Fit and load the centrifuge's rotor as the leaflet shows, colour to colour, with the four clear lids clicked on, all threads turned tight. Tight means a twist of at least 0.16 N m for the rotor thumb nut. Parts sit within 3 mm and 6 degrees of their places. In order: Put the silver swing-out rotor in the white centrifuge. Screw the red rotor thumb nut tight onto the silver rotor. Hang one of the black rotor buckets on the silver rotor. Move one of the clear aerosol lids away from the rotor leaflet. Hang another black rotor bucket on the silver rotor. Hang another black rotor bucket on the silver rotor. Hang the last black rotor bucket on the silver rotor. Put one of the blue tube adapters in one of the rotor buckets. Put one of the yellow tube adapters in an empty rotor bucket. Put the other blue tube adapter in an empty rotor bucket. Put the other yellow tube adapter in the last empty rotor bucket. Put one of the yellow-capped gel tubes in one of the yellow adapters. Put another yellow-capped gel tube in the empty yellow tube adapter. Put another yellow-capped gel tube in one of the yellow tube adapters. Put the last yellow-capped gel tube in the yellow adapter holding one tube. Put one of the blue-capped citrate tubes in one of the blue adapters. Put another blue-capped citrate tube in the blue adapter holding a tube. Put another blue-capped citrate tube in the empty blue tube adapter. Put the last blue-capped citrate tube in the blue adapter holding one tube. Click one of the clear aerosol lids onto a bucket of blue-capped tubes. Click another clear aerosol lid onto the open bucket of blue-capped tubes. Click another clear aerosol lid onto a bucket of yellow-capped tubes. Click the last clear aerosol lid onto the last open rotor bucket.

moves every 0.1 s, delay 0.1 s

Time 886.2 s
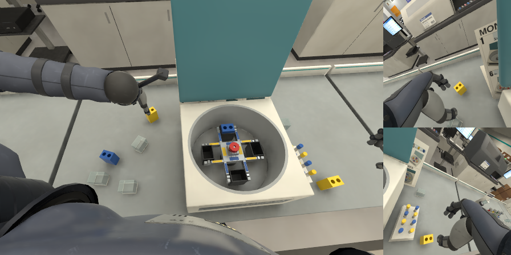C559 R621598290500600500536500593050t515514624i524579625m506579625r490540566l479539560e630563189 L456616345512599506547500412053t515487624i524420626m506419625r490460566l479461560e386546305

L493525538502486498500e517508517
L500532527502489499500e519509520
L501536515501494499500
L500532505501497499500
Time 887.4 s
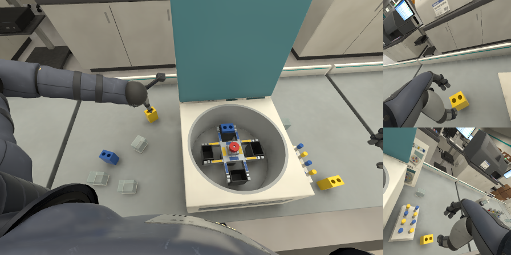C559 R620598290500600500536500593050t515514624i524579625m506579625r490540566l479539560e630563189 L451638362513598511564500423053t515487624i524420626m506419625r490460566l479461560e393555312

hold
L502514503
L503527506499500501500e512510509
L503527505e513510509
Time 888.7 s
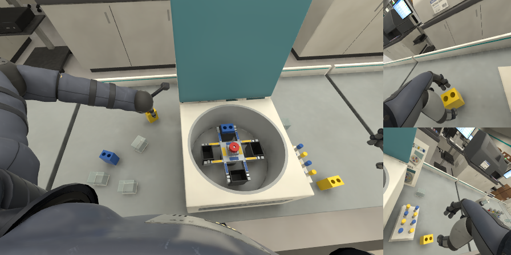C559 R620598290500600500536500593050t515514624i524579625m506579625r490540566l479539560e630563189 L452650364512599510564500423052t515487624i524420626m506419625r490460566l479461560e398560315

Lt500488500i500512500m500512500
Lt500489500i500513500m500513500
Lt500491500i500506500m500506500
Lt501497499i499503499m500502499
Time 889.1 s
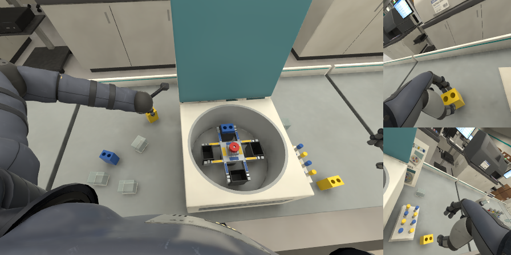C559 R620598290500600500536500593050t515514624i524579625m506579625r490540566l479539560e630563189 L452650364513598511565500424030t515477625i524433626m506432626r490460566l479461560e398561315

Lt502486496i499506497m500505497r500500498l500499498
Lt502477492i498511496m499510495r500500497l501500497
Lt502474492i498513496m499511495r500500497l501500497
Li498514496m499512495r500500497l501500497
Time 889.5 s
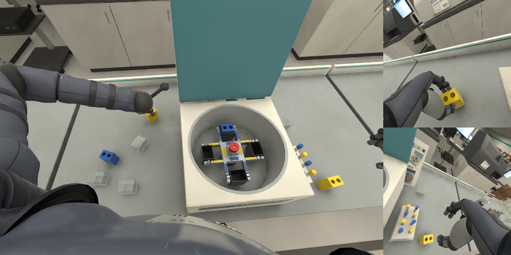C559 R620598290500600500536500593050t515514624i524579625m506579625r490540566l479539560e630563189 L452650364513599511565500424028t515475624i524433625m506433625r490460563l479461557e398561315

L500498499r500500497
L500491499500501500500m500512496r500500497l500500498
L500484500500503500500r500500497l500500498
L500481499500508500500
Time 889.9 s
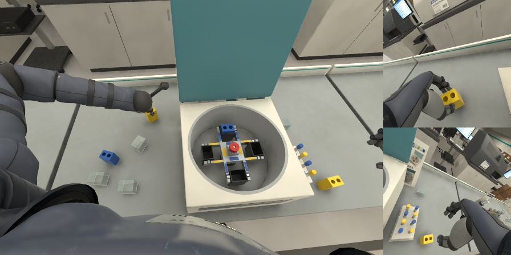C559 R620598290500600500536500593050t515514624i524579625m506579625r490540566l479539560e630563189 L452648363513599511564500423027t515475624i523433625m506433625r490460560l479461554e397560314

L499481497500513500500t503474492r500499498l500499498
L499481496500516500500
L498480495500518500500e481485484
L498478495500519500500r499499499l500499499
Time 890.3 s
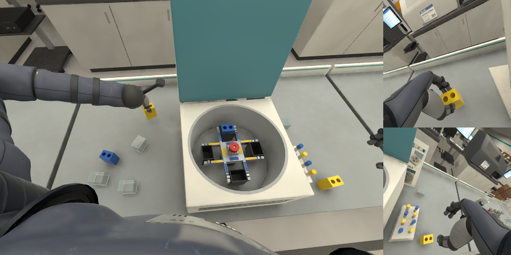C559 R620598290500600500536500593050t515514624i524579625m506579625r490540566l479539560e630563189 L452640362515599508547500412027t515475624i524434625m506433625r490459558l479460552e391556310

L499478496500519500500
L500478495500519500500
L501478494500519499500r500499499l500499499
L501478492500519499500
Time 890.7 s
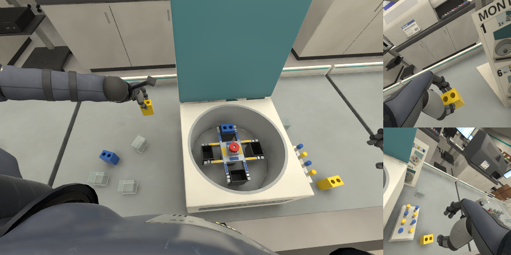C559 R620598290500600500536500593050t515514624i524579625m506579625r490540566l479539560e630563189 L452630360516599503519500402027t515475624i524434625m506433625r490459557l478459552e383550302

L503477489500519500500
L505477486500519500500
L507477484500519500500
L509476481500519500500
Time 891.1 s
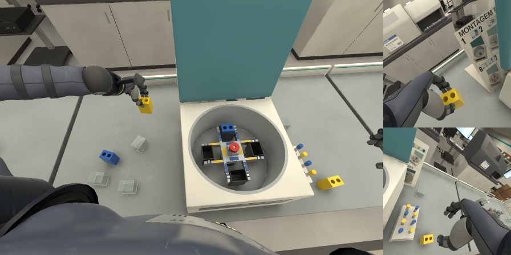C559 R620598290500600500536500593050t515514624i524579625m506579625r490540566l479539560e630563189 L453620354517599498491500400027t515476624i524434625m506433625r490458556l478458551e377547293

L511475478500519500500
L514474474500519500500
L517474470500519500500
L522475467500520500500
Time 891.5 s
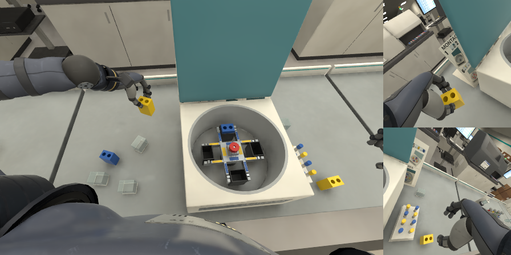C559 R621598290500600500536500593050t515514624i524579625m506579625r490540566l479539560e630563189 L459609344516599494463500407027t515476624i524434625m506433625r490458556l478458551e373546286

L527476467500520500500
L534479469499519500500
L540482473499519500500
L546486477499518500500
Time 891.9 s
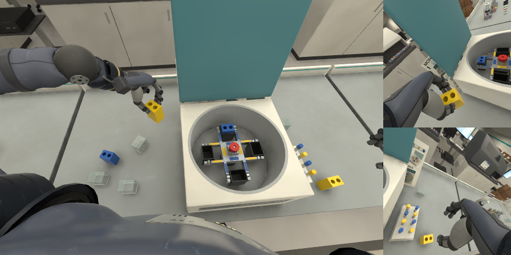C559 R621598290500600500536500593050t515514624i524579625m506579625r490540566l479539560e630563189 L472599330513599489437500422027t515476624i524434625m506433625r490458556l478458551e374544287

L550489479500517500500e531477540
L552491482500516500500
L552492485500515499500
L553495487499514499500
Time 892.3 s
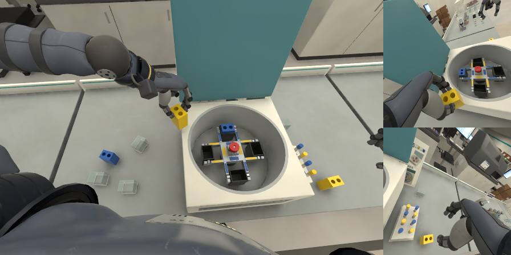C559 R620598290500600500536500593050t515514624i524579625m506579625r490540566l479539560e630563189 L496594320509599486418500443027t515475624i524434625m506433625r490458556l478458551e392533308

L554497489499514499500e553487535
L554498491500513500500e555489531
L554499492501512500500e556493526
L555500492500512499500e555499522
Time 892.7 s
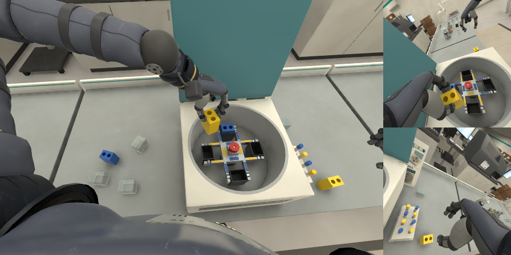C559 R620598290500600500536500593050t515514624i524579625m506579625r490540566l479539560e630563189 L517593316506599484409499459027t515475624i524434625m506433625r490458556l478458551e410529320

L555501492500513499500e555503518
L554503493500512499500e556504513
L553506493500512499500
L551512493500512499500
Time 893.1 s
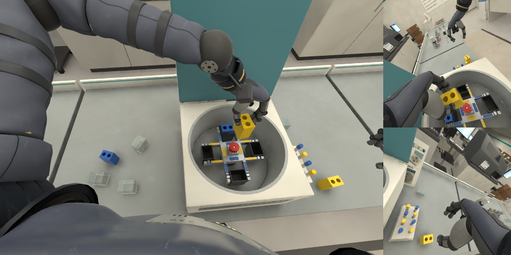C559 R620598290500600500536500593050t515514624i524579625m506579625r490540566l479539560e630563189 L541594312503598483403499477027t515475624i524434625m506433625r490458556l478458551e435529328

L546520494500510499500
L531531497501507499500e534522502
L514538499e519519501
L503534501
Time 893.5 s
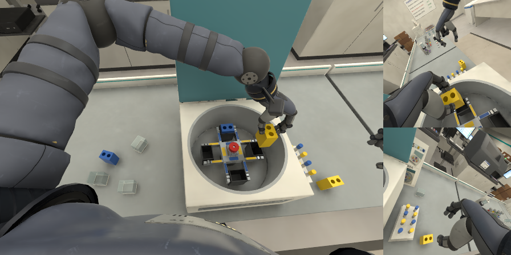C559 R620598290500600500536500593050t515514624i524579625m506579625r490540566l479539560e629563189 L558605310501599483400500491027t515475624i524434625m506433625r490458556l478458551e455538330

L498525501500500500500
L498515501
hold
L500501500
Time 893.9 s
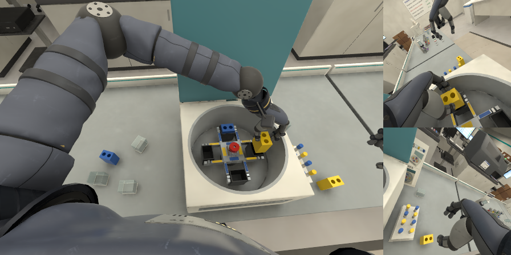C559 R620598290500600500536500593050t515514624i524579625m506579625r490540566l479539560e630563189 L558615310501598483400500491027t515475624i524434625m506433625r490458556l478458551e458544330

hold
hold
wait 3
L500501500
L500503500
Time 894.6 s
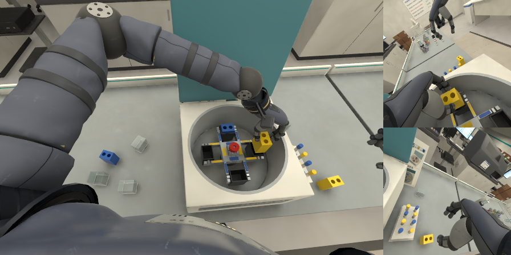C559 R620598290500600500536500593050t515514624i524579625m506579625r490540566l479539560e630563189 L558615310501598483400500491027t515475624i524434625m506433625r490458556l478458551e458544330

L500504500
L500503501
L499504500
L499505499
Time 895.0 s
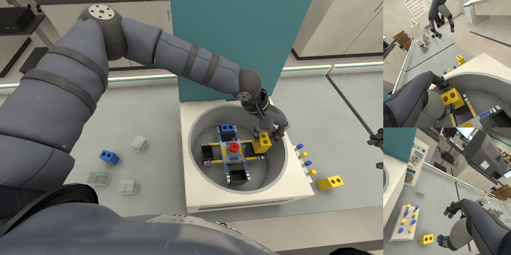C559 R620598290500600500536500593050t515514624i524579625m506579625r490540566l479539560e630563189 L558616310501599483400500491027t515475624i524434625m506433625r490458556l478458551e458545330

L500505500
L500505500
L500505500
L500505500
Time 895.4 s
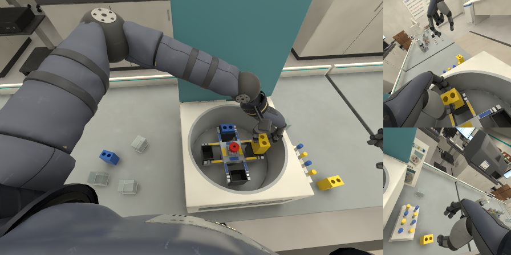C559 R620598290500600500536500593050t515514624i524579625m506579625r490540566l479539560e630563189 L558619310501598483400500491027t515475624i524434625m506433625r490458556l478458551e458547330

L499505500
L499505500
L500505500
L500505500
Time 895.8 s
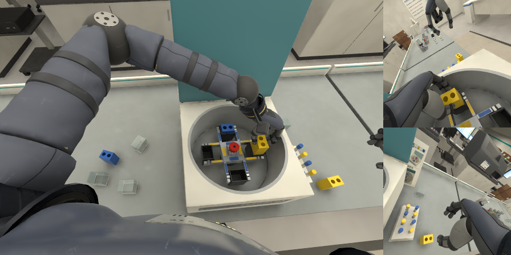C559 R620598290500600500536500593050t515514624i524579625m506579625r490540566l479539560e630563189 L558621310501599483400500491027t515475624i524434625m506433625r490458556l478458551e458548330

L500505500
L500505500
L500505500e502500500
L499505500
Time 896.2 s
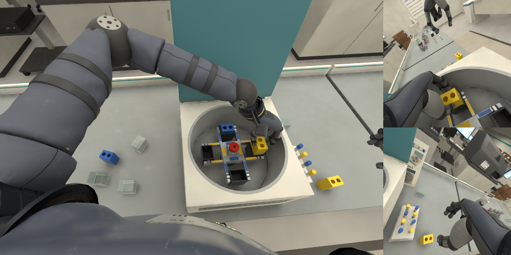C559 R620598290500600500536500593050t515514624i524579625m506579625r490540566l479539560e630563189 L558623310501598483400500491027t515475624i524434625m506433625r490458556l478458551e459550330

L499505500
L500505500
L500505500
L500505499
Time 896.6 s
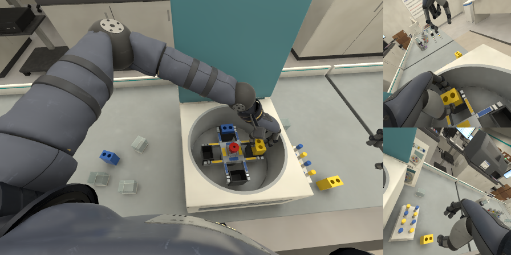C559 R620599290500600500536500593050t515514624i524579625m506579625r490540566l479539560e630563189 L558626310501599483400500491027t515475624i524434625m506433625r490458556l478458551e459551330

L500505499
L500505500
L500505500
L500505500
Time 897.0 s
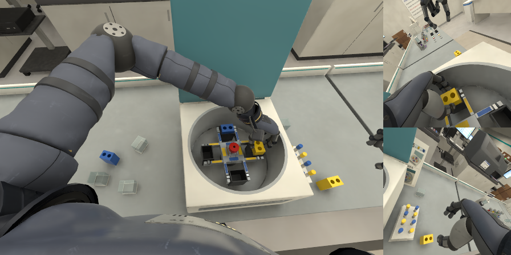C559 R620599290500600500536500593050t515514624i524579625m506579625r490540566l479539560e630563189 L558629310501598483400500491027t515475624i524434625m506433625r490458556l478458551e460553330

L499505500
L499505500
L500505500
L500505500
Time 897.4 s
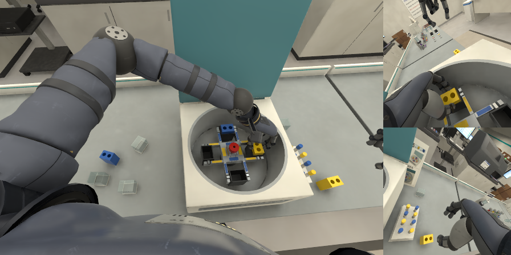C559 R620599290500600500536500593050t515514624i524579625m506579625r490540566l479539560e629563189 L558631310501599483400500491027t515475624i524434625m506433625r490458556l478458551e460554330

hold
hold
L498501500500499501500t501480495i499509498m499508498r500499500
L497499500t500493498i500503499m500503499
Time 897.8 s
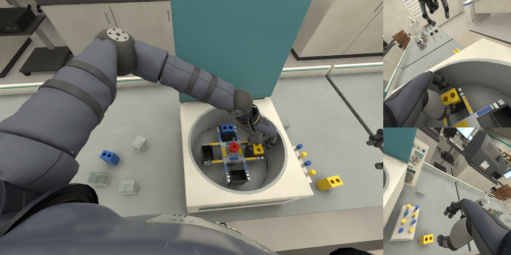C559 R620599290500600500536500593050t515514624i524579625m506579625r490540566l479539560e630563189 L559632310502599483400500491027t515476624i524434625m506433625r490458556l478458551e460555330

L497498500t500501500i500499500m500499500r500501500
L497496500t500503500i500498500m500498500r500501500
L497488499t500503500i500498500m500498500
Re500501500 L498479499t500504500i500497500m500497500e498484501
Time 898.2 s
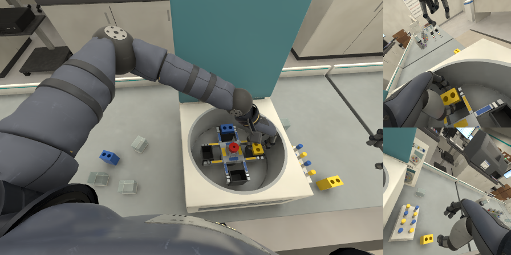C559 R620599290500600500536500593050t515514624i524579625m506579625r490540566l479539560e629563189 L557631310501599483401499490032t514477624i524431626m506431625r490458556l478458551e459554330

L500469499500501500500t500505500i500494500m500494500r500500503l500502504e499479500
L503461497500503500500t500503500r500501503l500501503e499477499
L509458488500508500500r500501507l501502506
L513457481500511500500t501500500l501500503
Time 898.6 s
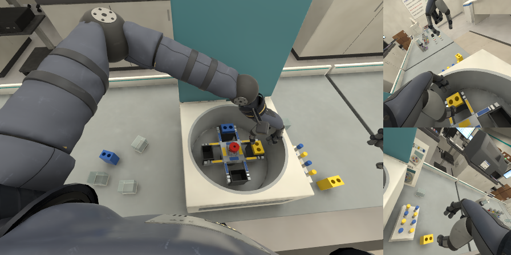C559 R620598290500600500536500593050t515514624i524579625m506579625r490540566l479539560e630563189 L558617309501599483400500492042t514482624i524426626m506425625r490459559l478460554e458544330

L512454482500508500500l500500503
L506454489500502500500r500500502l500500502e505475496
L496465507500494500500r500500502
L487482523500489500500r500500502
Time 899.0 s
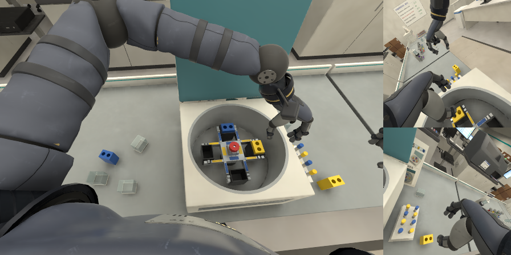C559 R620598290500600500536500593050t515514624i524579625m506579625r490540566l479539560e629563189 L562597303499599483400499502043t515482624i524425626m506424625r490459564l478460558e461536329

L488508521499491500500l501500501
L494528511
L499532503l500501501
L501523500e503508501
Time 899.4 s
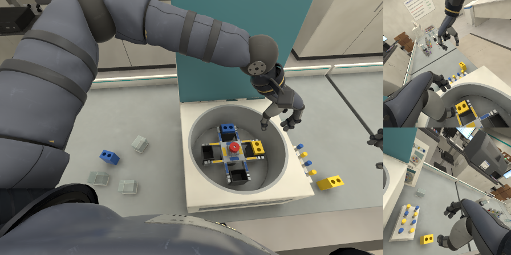C559 R621598290500600500536500593050t515514624i524579625m506579625r490540566l479539560e630563189 L559599310501599483400499491043t515482624i524425626m506424625r490460566l479460559e457536329

L500512499e502502500
hold
hold
hold
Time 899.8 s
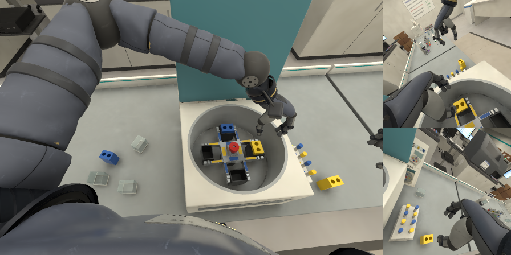C559 R620598290500600500536500593050t515514624i524579625m506579625r490540566l479539560e629563189 L558605310501599483400499491043t515482624i524425626m506424625r490460566l478461560e457538330

hold
B498500506
L500500500 B496500515
B492500528
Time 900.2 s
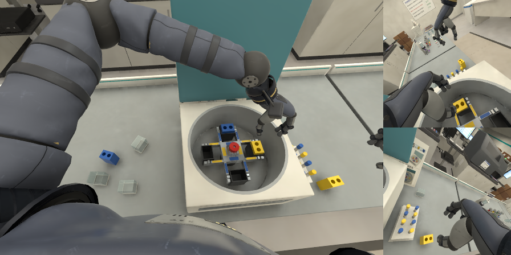C559 R620598290500600500536500593050t515514624i524579625m506579625r490540566l479539560e629563189 L558605310501599483400499491043t515482624i524425626m506424625r490460566l478461560e457538329

R498499500 L498499500500499500500 B489500540
B486499551
B484499561
R499500501 L499500500 B482499568
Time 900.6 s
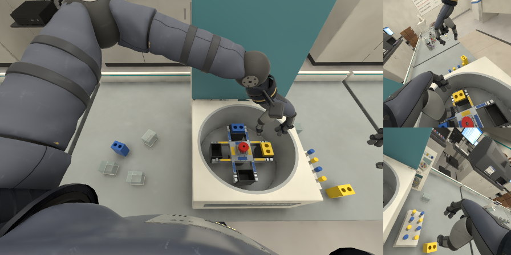C559 R620598290500600500536500593050t515514624i524579625m506579625r490540566l479539560e630563189 L558605310501599483401499490043t515482624i524425626m506424625r490460566l478461560e457538329

B480498575
L499500500 B478498581
B477498584
R499499499 B477498586
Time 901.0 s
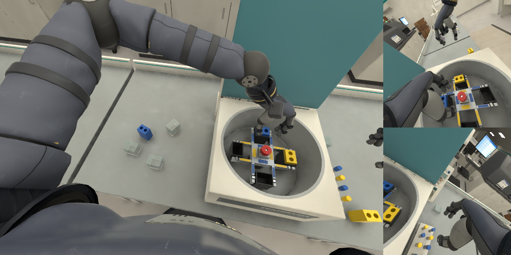C559 R620598290500600500536500593050t515514624i524579625m506579625r490540566l479539560e630563189 L558605310501599483401499490043t515482624i524425626m506424625r490460566l478461560e456538329

B477497586
B477497584
B478497579
B479498573
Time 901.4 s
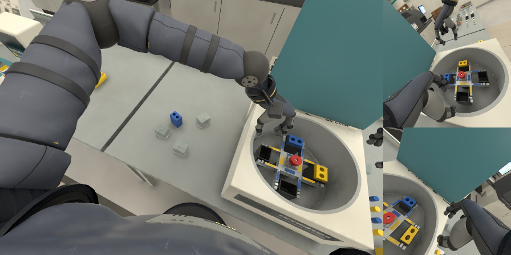C559 R620598290500600500536500593050t515514624i524579625m506579625r490540566l479539560e630563190 L558605310501599483401499490043t515482624i524425626m506424625r490460566l478461560e457538329

B481498566
B483498558
B486498549
R501500500 L501500500 B489498538
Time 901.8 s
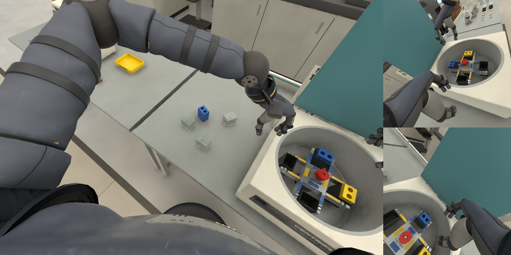C559 R620598290500600500536500593050t515514624i524579625m506579625r490540566l479539560e630563190 L558605310501599483401499490043t515482624i524425626m506424625r490460566l478461560e457538330

B492499527
R501500499 B495499516
R502501498 L502500499 B497499504
R501501499 B491499490
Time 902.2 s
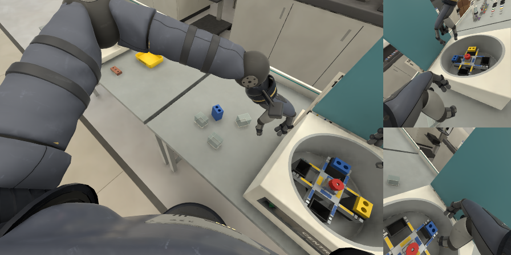C559 R620598290500600500536500593050t515514624i524579625m506579625r490540566l479539560e630563190 L558605310501599483401499490043t515482624i524425626m506424625r490460566l478461560e457538330

B478499474
B464500458
R500497492 B453501443
L500497493501501500500 B445502434
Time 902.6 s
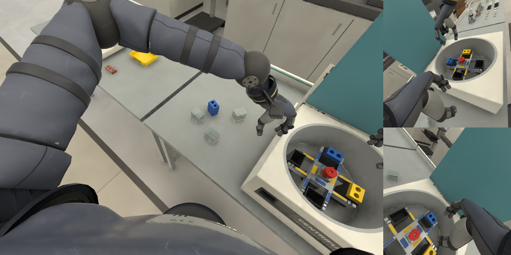C559 R620598289500600499536501593050t515514624i524579625m506579625r490540566l479539560e629563187 L558606309501598482401499490043t515482624i524425626m506424625r490460566l478461560e457538327

L500499496 B441503430
R499500500 B442503430
R498500501 B446503436
B454502445
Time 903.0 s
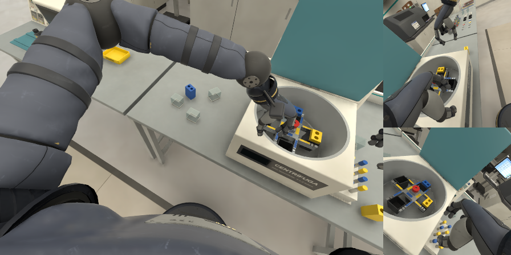C558 R621598290500600500536500593050t515514624i524579625m506579625r490540566l479539560e629563189 L558605310501599483400499491043t515482624i524425626m506424625r490460566l478461560e457538330

L499500502 B464502457
R499500504 B477501472
L499501505
R499501506
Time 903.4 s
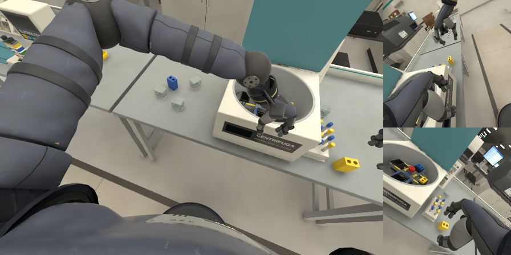C558 R621598290500600500536500593050t515514624i524579625m506579625r490540566l479539560e629563190 L559605310501599484400499491043t515482624i524425626m506424625r490460566l478461560e457538331

L499502506
hold
hold
R500499497
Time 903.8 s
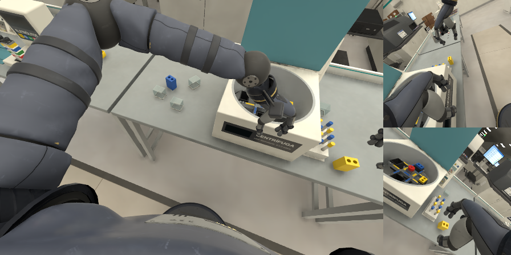C559 R620598289500600499536501593050t515514624i524579625m506579625r490540566l479539560e630563188 L558606310501598483400499491043t515482624i524425626m506424625r490460566l478461560e457538328

hold
hold
hold
hold
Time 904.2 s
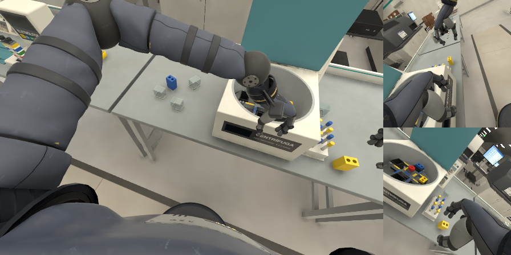C559 R620598290500600500536500593050t515514624i524579625m506579625r490540566l479539560e630563189 L558605310501599483400499491043t515482624i524425626m506424625r490460566l478461560e457538330

B501500498
B510500488
B526499471
R502502503 B540498454
